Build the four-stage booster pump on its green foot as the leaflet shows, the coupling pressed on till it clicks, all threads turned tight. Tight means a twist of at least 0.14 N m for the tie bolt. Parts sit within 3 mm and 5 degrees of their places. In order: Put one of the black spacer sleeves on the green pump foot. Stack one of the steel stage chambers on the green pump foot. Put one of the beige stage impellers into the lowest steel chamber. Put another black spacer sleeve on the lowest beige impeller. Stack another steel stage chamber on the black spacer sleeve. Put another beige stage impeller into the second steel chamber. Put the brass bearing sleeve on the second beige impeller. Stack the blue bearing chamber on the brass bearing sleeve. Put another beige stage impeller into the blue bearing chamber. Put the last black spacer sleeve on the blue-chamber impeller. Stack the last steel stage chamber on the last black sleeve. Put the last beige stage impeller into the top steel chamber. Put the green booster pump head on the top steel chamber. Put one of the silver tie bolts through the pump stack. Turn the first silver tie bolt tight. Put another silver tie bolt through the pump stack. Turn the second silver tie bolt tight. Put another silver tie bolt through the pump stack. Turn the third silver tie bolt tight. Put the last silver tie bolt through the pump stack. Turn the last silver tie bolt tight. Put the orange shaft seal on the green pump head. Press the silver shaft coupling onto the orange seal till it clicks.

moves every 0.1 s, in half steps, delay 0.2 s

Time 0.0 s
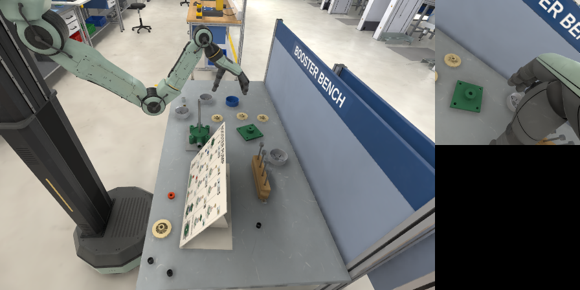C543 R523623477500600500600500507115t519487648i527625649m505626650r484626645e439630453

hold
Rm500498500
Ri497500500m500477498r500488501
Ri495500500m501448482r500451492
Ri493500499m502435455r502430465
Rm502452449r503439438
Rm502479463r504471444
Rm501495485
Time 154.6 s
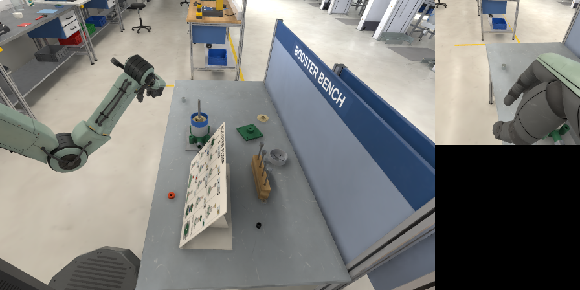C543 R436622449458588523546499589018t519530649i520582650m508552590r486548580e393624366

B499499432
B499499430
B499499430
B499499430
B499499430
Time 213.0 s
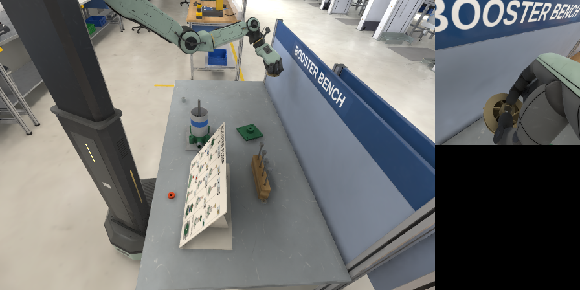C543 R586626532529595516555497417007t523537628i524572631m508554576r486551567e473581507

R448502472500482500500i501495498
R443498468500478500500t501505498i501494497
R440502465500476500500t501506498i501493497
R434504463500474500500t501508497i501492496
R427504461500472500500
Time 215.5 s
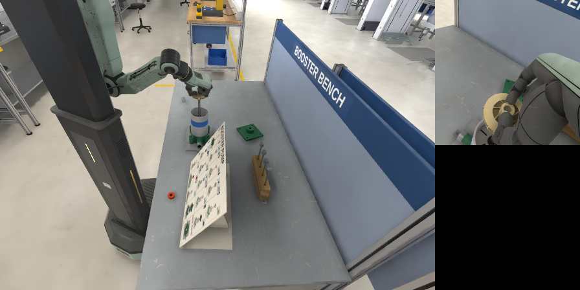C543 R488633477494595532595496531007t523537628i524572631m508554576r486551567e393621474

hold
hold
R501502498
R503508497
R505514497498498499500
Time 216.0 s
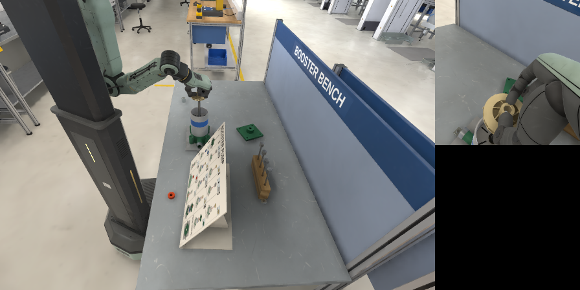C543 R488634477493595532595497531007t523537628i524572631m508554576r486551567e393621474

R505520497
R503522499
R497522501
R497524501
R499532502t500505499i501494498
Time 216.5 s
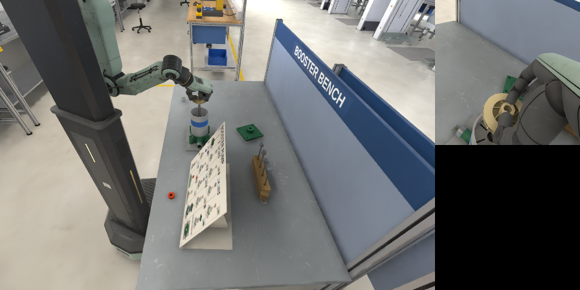C543 R489638477493595531595497532007t523537628i524572631m508554576r486551567e393620474

R501540504t499506499i501492498
R501550504t499507498i501491497
R501558504t499509498
R501566504t499510497i501490496
R501566503i502489496
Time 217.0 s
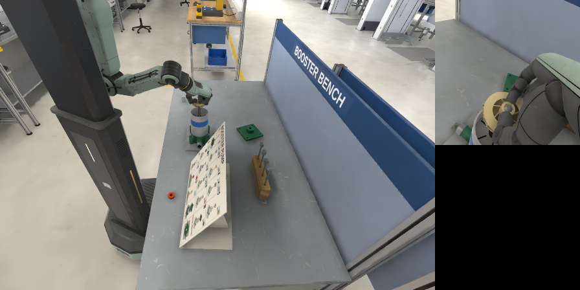C543 R488644476494595531595496532007t524537627i524572630m508554576r486551567e390620475

R501566503
R501562503t499508498i501492497
R501540503t500503499i500497499
R499518502t499500500i499500500
Rt500499500i500501500
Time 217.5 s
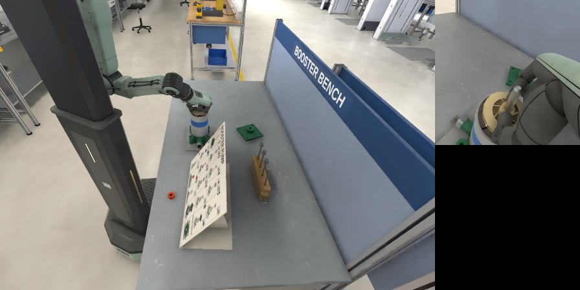C543 R488655476493595531595496532007t525537627i524572630m508554576r486551567e388620476

R501508503t500498500i500501500
R500492500499500502500i500502501
R499472497499500504500t499496501i499504501
R497456497499500504500t499496500i499505500
R497454497499498504500t499497501i499505500m500499505r500498504
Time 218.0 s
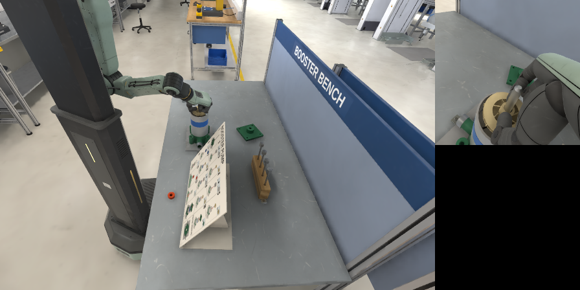C543 R488654476492595530595497532010t525535627i524574630m508554576r486551567e387620476

R497472497t499500501m500499507r500497507
Rt499501501m500500507r500497508
Rt499501501m500500507r500499507
Rm500500507r500500506
Rt499500500
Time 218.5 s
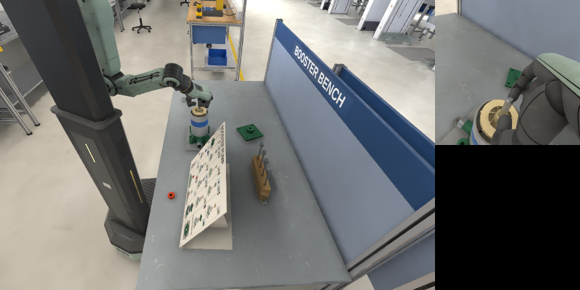C543 R488646476490595529594500533015t523533628i523580630m508553583r486548574e391620475

hold
Rt500499501i500502503
Rt500492510i497511512
Rt500476519i496527519
Rt501463518i497536515
Rt500465509i499529506
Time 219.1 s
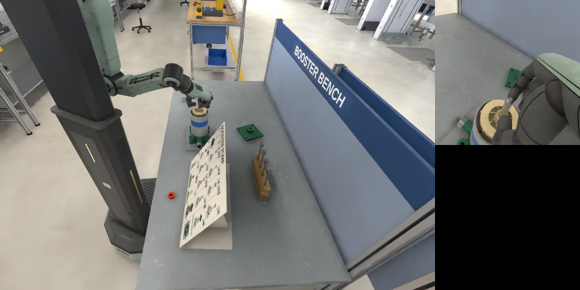C543 R488646476490595529594500533018t523531631i522583635m508553589r486548579e391620475

Rt497478501i501515500
Rt497490498i501507498
Rt497496499
hold
R500502500t500506501i500498500
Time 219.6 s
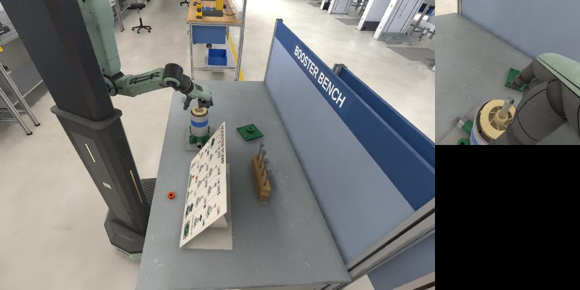C543 R488646476490595529594500533080t521489648i520623649m508553589r486548579e391620475

R499508502t500510501i499496500
R499514502t500512501i499494500
R499510502t500511500i500495499
Rt500510500i500498498
Rt500511500
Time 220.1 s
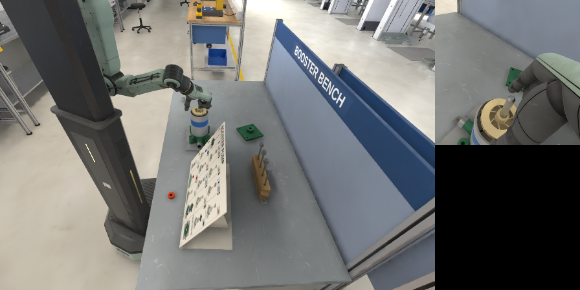C543 R488648476490595529594500533066t520497649i519611652m508553589r486548579e390620475

Rt500511500i500498499
Rt500511500i500494500
Rt500510500i500491500
Rt500509500i500490500
Rt500509500i500490500
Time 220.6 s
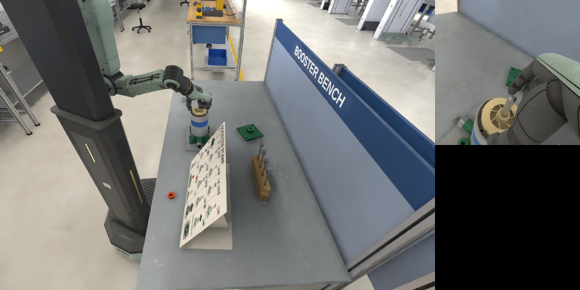C543 R488648476490595529594500533050t520512649i520608650m508553589r486548579e390620475

Rt500508500i500489500
Rt500507500i500489500
Rt500502500i500494500
Rt500502500i500494500
Rt500503499i500494499
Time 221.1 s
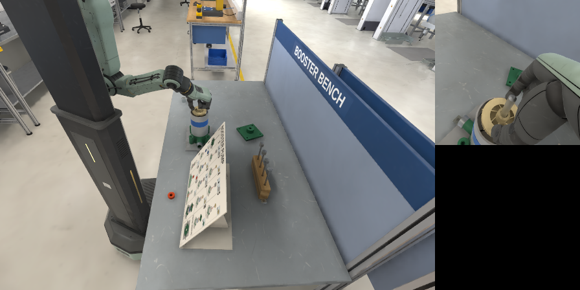C543 R488648476490595529594500533026t520526649i520590650m508553589r486548579e390620475

Rt501515497i502484497m500500497r500500498
Rt500501500i500497500m500500501r500500501
Ri500503501r500500501
Ri499507501
hold
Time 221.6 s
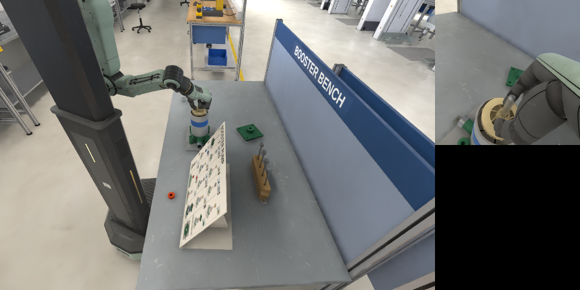C543 R488648476490595529594500533010t520536647i521577649m508553587r486548578e390620475

hold
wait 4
R500502500
R500510500
R500520500
R500528500
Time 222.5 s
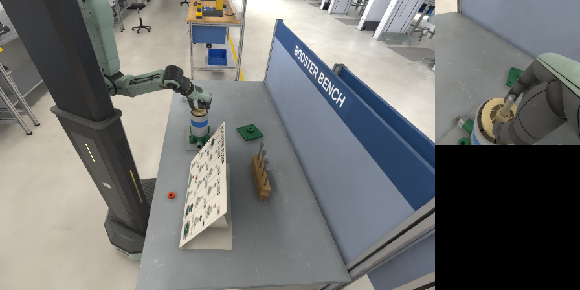C543 R488649476490595529594499533020t519529649i520583650m508553590r486548580e390620475

R499542502t499500500
R499554502
R499556504t497500500i499502501
R499550504t496501500
R497542503t497505499i499500500m500500499r500500499
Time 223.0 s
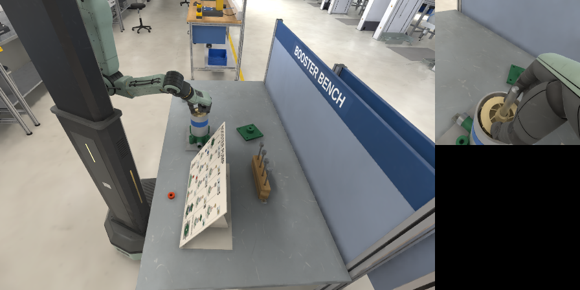C543 R488654476491595530594499533021t522528649i521582649m508553590r486548580e389620475

R495538503t498510498i500496499m500500496r500500497
Rt498512498i500493499r500500496
Rt498515497i501489498m500500496
Rt498519496i502484497m500500496r500500497
R496532505t498516496i502486497r500500497
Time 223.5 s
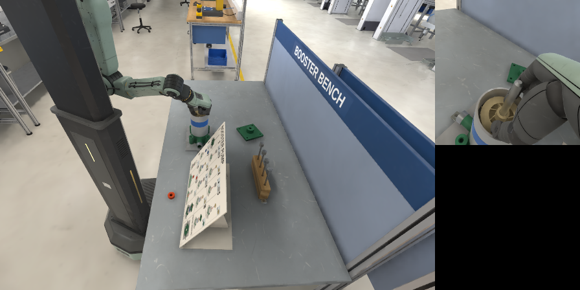C543 R488656476492595530594498533017t523531648i521581649m508553586r486548577e388620476

R496518505t497505499i500497500m500499500r500500499
R496504505t496493502i499508502m500499504r500500503
R497482503t496486502i498513502m500499505r500500506
R499460496t497485502i498514502
R508448469t498491501m500501503
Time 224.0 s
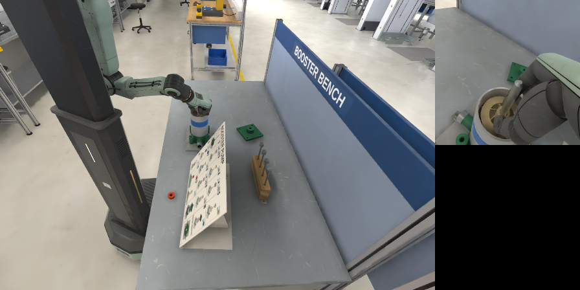C543 R488656476490595529594499533009t522536647i521577649m508552586r486548576e388620476

R516452446i499502500
R520464439
R519476449t500501500i500499500
R511488472
R503496492
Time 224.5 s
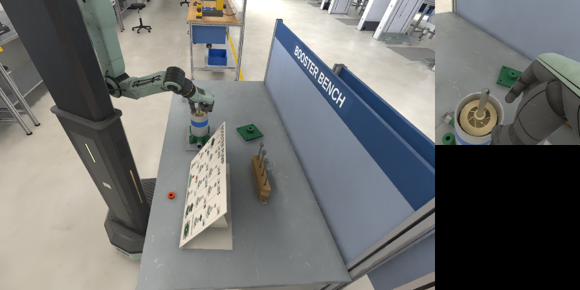C543 R491645465491595530594499533027t519524649i519588650m508553589r486548580e397621473

hold
hold
hold
hold
hold
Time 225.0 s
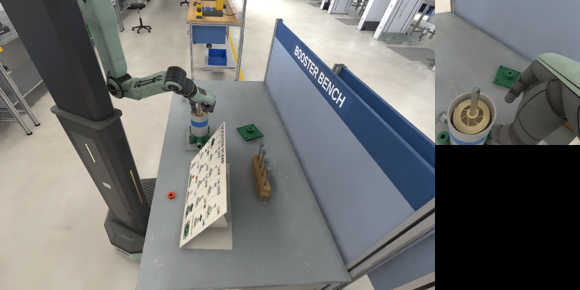C543 R492644463490595529594499533026t519525649i520588650m508553590r486548580e401621471

R502502501
hold
hold
hold
Rt500498500i500502500m499500501
Rt500490502i501512502m499500515
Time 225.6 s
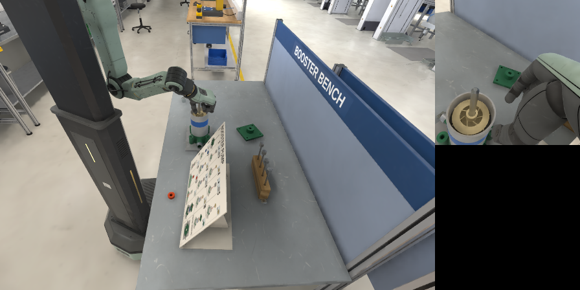C543 R493644463490595529594500533026t519525649i520588650m508553590r486548580e401621471

Rt500476502i506526502m497519543
Rt500469499i506528500m499546555
Rt500472497i507521499m500564542
Ri507514497m502555518
Rm502532503
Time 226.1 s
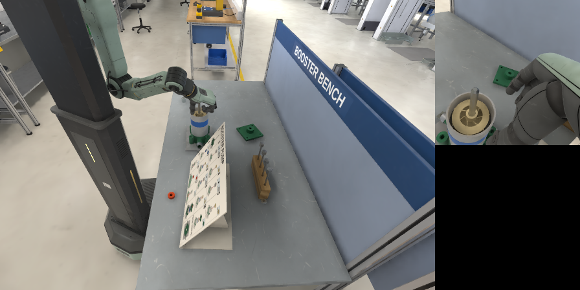C543 R493644463490595529594500533068t519503651i524612652m506568632r486548580e401621471

Rm501514500
hold
R498498499i500503499
R501484498
R503464497t500506502i500499500m500498500
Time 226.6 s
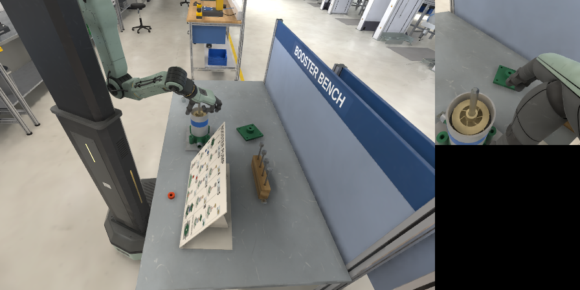C543 R493644463490595529594500533115t519487647i531623650m508626650r486548580e401621471

R518446491498500499500t500509501i500495500m500495499
R535442489496498499500t500512501i500492500m500492500
R558480503496496501500t500512500i500493499m500490500
R577530522494494500500t500511500m500489500
R587554531492494497500t500511500i500495499m500489500
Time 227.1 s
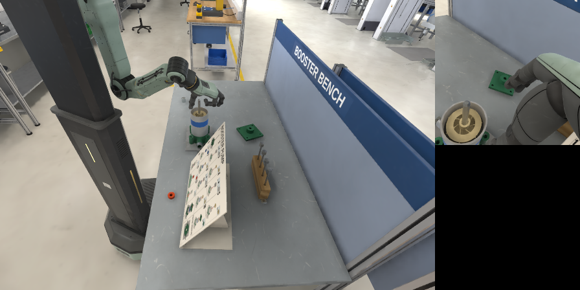C543 R496634461491596528594499534104t519496649i530616652m508621650r486548580e408621467

R588558534491494495500t500511500i500493500m500489500
R586556533492494493500t500511500i500491500m500489500
R586556533492494493500t500509500i500490500m500489500
R586558533491494495500t500502500i500490500m500490500
R588558534491494495500t500502500i500496500m500495500
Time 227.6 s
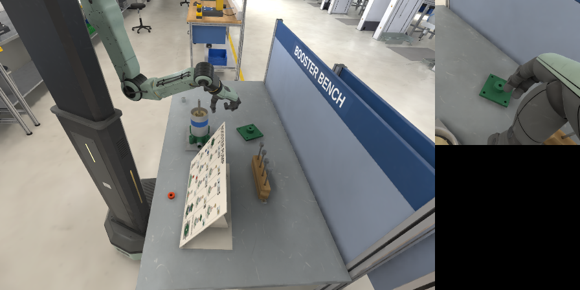C543 R519646469490597521592501539073t519513649i530605650m508604650r486548580e421619465

R588558534492496493500t500502500i500496500m501496500
R586558533492496493500t500502500i500499500
R584556533492494493500t501513498i500492499m500492498r500500497
R583554530492494493500t500501500i500498500m499500500r501500500
R571558528492496493500m500502500r500500501
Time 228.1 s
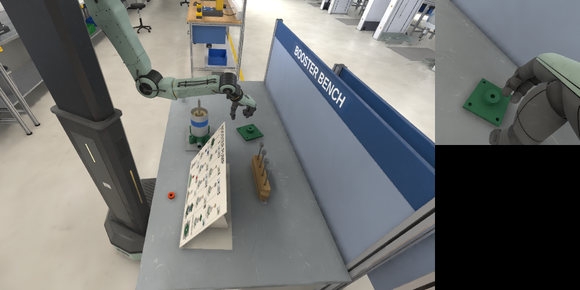C543 R543661478492599513590501544058t519518649i530596650m508594650r486548580e438614465

R558562528494496494500m500504501
R538562524496498494500
R518556517
R501542509
R497520503
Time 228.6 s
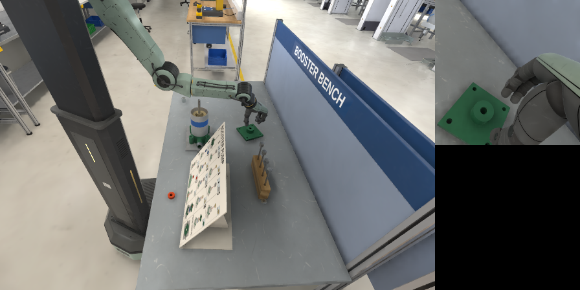C543 R561677486495600506587501549056t519519649i530594650m508594650r487548580e455606468

hold
R498502499
hold
hold
hold
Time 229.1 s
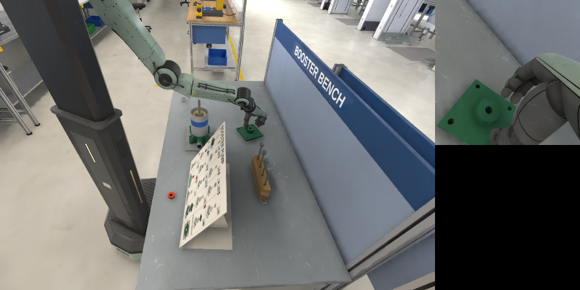C543 R561683487497600506588500548056t519519649i530594650m508594650r486548580e455605468

hold
R500498500
hold
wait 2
R498520518
R497540535
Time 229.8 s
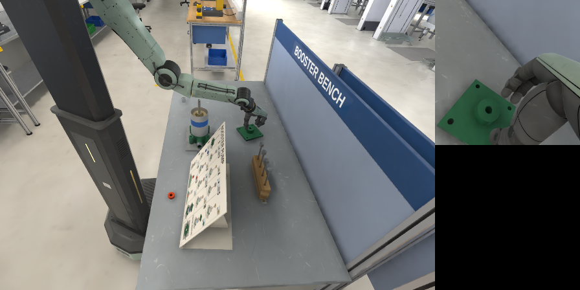C543 R561682487497600506588500548056t519519649i530594650m508594650r486548580e455605468

R495546528
R499540510t500503500i500497500m500498500
R499526502t500506500i500494500m500495500
R501510498
R500502500t500505500i500494500m500495500
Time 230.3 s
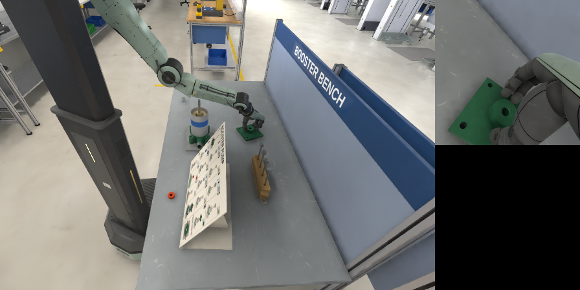C543 R560692492496600506588500548053t519520649i530592650m508593650r486548580e458603470

Rt500504500i500494500m500495500
Rt500504500i500494500m500495500
Rt500504500i500493500m500495500
Rt500500499i500499499m500495500
Rm500498500
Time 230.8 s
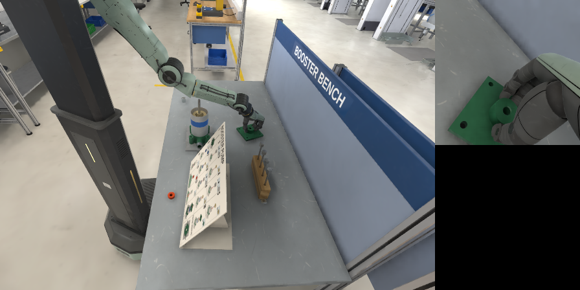C543 R561693492497600506588500548038t519527649i530583651m508584650r486548580e459603470

Rt501518496i499489497m500493497r500500498
R498500499t503535490i498480495m500486494r500500496
Rt504538488i498479494m499484493
Rt503534489i498480495m499485494r500500496
R500496500500498500500t504540485i497477493m499482493r500500497
R497472503t505544482i496475492m500480492r500500497
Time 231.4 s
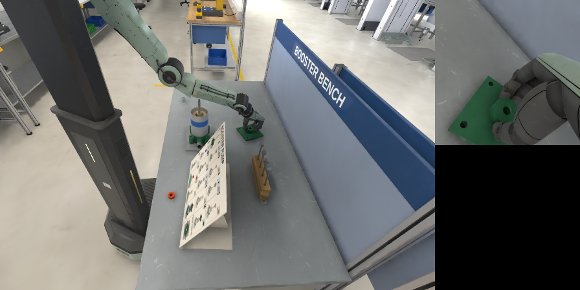C543 R560693492497600506588500548034t520529648i531582650m508582649r486549577e459603470

R493448508r500501497
R482432523r500501497
R466422539501498498500i496474491r500501497
R451428551500496500500
R444434559500496500500r500501497
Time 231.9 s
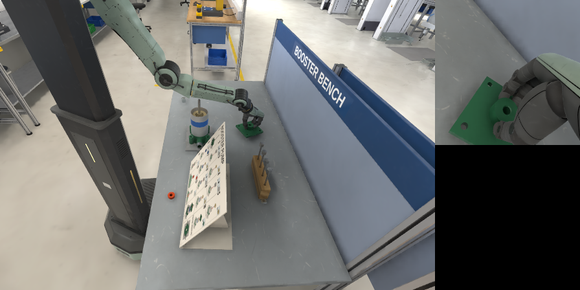C543 R558686495496600506587500549033t518530648i531582650m507582649r486549572e452607471

R437442567500496500500
R437442569500494500500
R434440571502494501500r500501499
R434440571502494501500
R434442571
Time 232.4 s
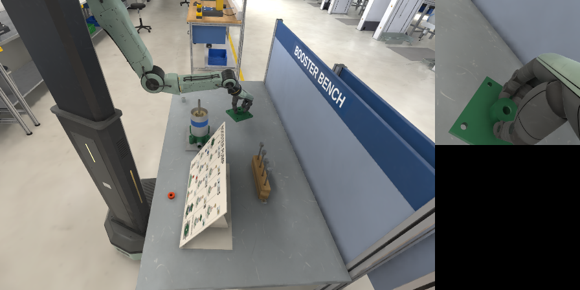C543 R544672509496600505586501552033t519530648i531582650m507582649r486551568e435615476

R434442571502496501500
R434442571502494501500
R435442569
R435442569502494501500
R435442569502494501500
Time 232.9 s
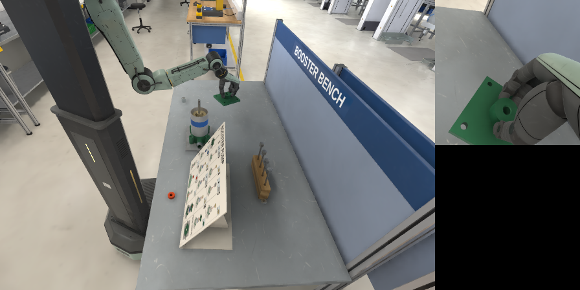C543 R523658530496600505583500556033t519530648i531582650m507582649r486551568e423618478

R435442569500494500500
R434442571
R434442571502496501500
R433442568502494501500
R433442568502494501500
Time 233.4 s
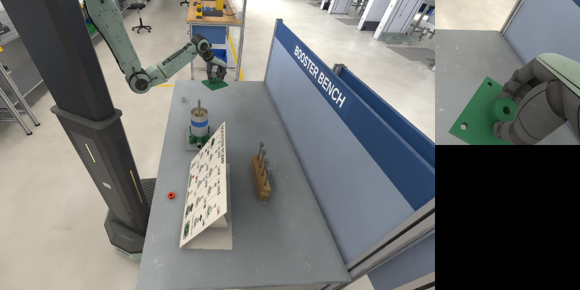C543 R504644548496600505580500559033t519530648i531582650m507582649r486551568e417619481

R435442569502494501500t507543483
R434442571
R433444568500496500500
R433444568500494500500
R435442569501494503500
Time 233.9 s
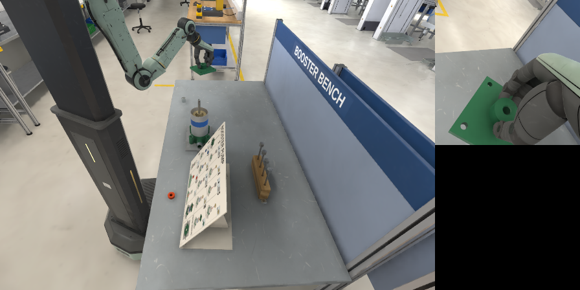C543 R486631567496600505578500563033t519530648i531582650m507582649r486551568e417618488

R438444564501494503500
R449452552
R463464536
R482480515502498501500
R496490501
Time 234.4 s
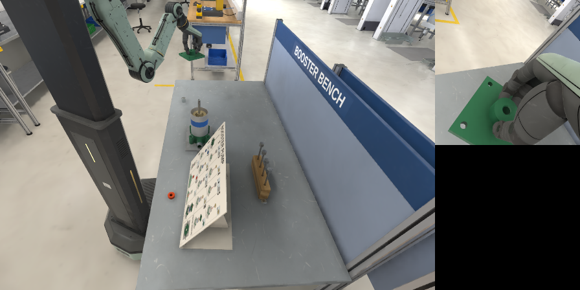C543 R468618585496600505575500566033t519530648i531582650m507582649r486551568e418615500

hold
hold
hold
hold
R499490497
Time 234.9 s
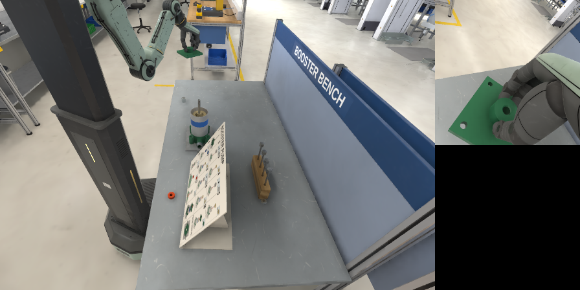C543 R466617587495600505574500567033t520530648i531582650m507582649r486551568e418615502

hold
hold
R499490497
hold
hold
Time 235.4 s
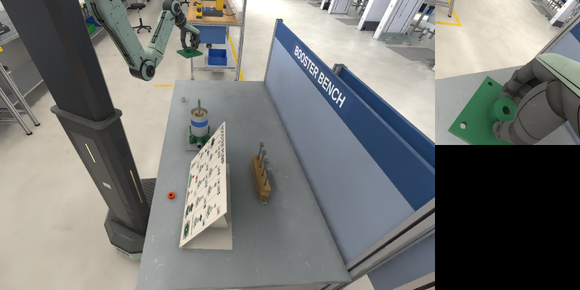C543 R466617587495600505574500567033t520530648i531582650m507582649r486551568e418615502

B497500495
B491500487
B483500477
B476501468
R499488489 B470501459
B465501453
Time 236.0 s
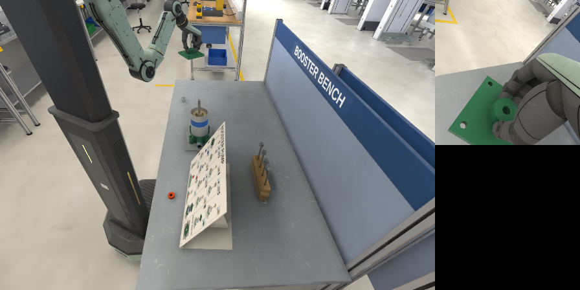C543 R470617581495600505577500564033t520530648i531582650m507582649r486551568e418615497

R497490495 B461502447
B458502441
B456502439
B456502438
B456503437
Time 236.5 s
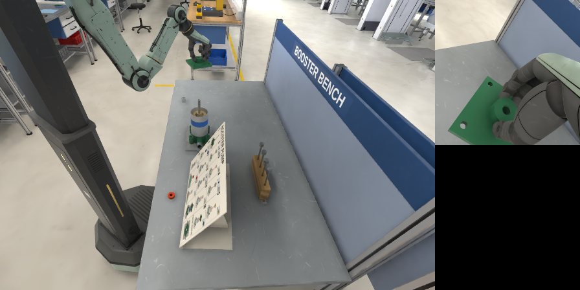C543 R484617546496600506588500548033t520530648i531582650m507582649r486551568e417615474

R498490499 B458503440
B460502446
Rt506543482i496473490m500481492 B464502452
B469502456
B476501465
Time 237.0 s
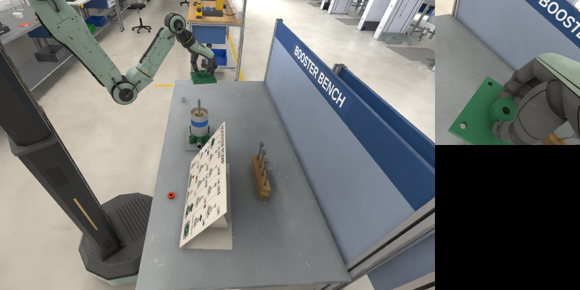C543 R491617501498600507596500527033t520530648i531582650m507582649r486551568e409615447

R499492502 B482501476
B489501484
R500494506
hold
hold
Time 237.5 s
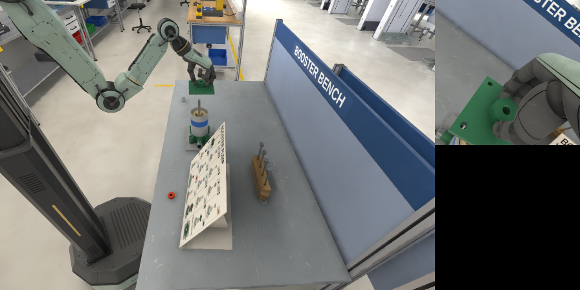C543 R490617479499600507599500515033t519530648i532582650m507582649r486551568e403615435

hold
hold
hold
hold
hold
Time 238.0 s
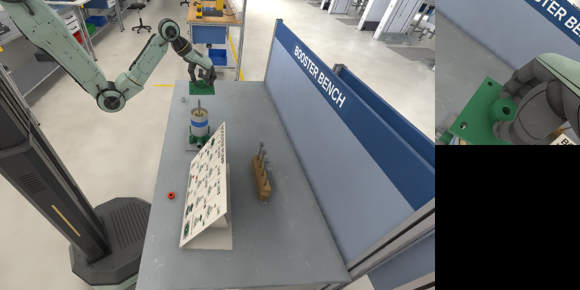C543 R491617479499600507599500515033t519530648i532582650m507582649r486551568e403615435

hold
R494512492500502500500 B500500500
R490532486
R484534486500502500500
R484520490
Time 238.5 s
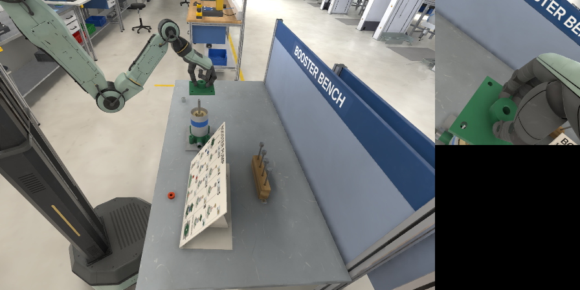C543 R491619478499600507599500514033t520530648i532582650m507582649r486551568e402615434

R489508496
hold
hold
hold
hold
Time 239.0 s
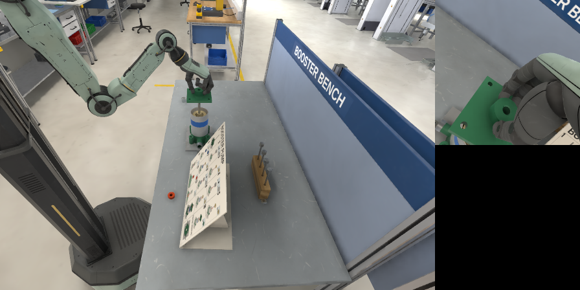C543 R488626476499600507599500513033t519530648i532582650m507582649r486551568e396617431

hold
hold
R498490499
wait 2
R497496497501502498500
R496504499501506498500
R496512499
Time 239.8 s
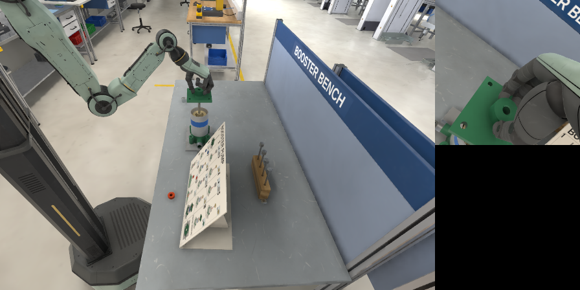C543 R488626476499600507599500513033t519530648i532582650m507582649r486551568e396617431

R496514499
R497520497
R499526497t507543482i495472490
R499540497
R498552499
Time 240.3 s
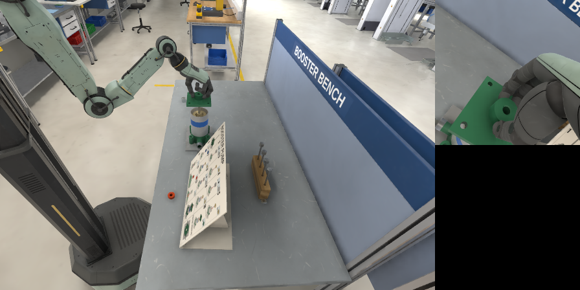C543 R488632476499600507599500510033t519530648i532582650m507582649r486551568e393618429

R498550499
R498536499
R498522499
R498510499
hold
